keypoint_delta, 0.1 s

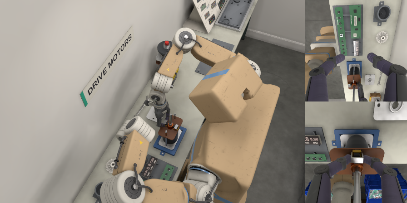R 14 1232 704, 12 99 -7, 47 0 88, 19, tips 0 -16 145, 0 19 146. L -107 1072 439, 0 100 0, -90 0 44, 46, tips 0 31 146, 0 -31 146. Base. Camera 1388, -3 83 56, 100 4 0

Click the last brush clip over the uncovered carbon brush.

R500511501507500512493500486t500532482i500450463 L500500500496500501504500498i500500500 B500500500
